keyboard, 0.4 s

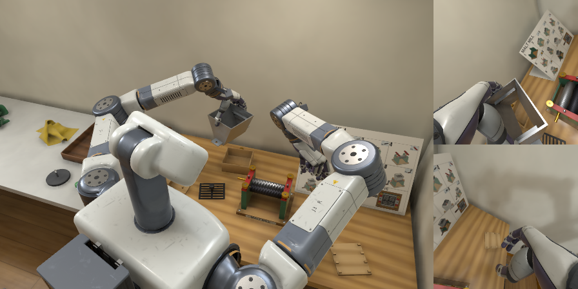R 280 754 775, 0 100 0, 83 0 -55, 35, tips 15 22 125, 24 72 125, 6 72 126, -10 41 66, -21 39 60. L 29 702 1024, 0 100 0, -75 0 -66, 96, tips 15 19 119, 21 -113 119, 4 -112 124, -12 -112 119, -28 -106 101. Base. Camera 1780, -2 63 78, 100 3 0

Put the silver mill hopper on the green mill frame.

R> x1 L> d53 f42 s52 e25 thumb 1 0 0 ring -1 1 0
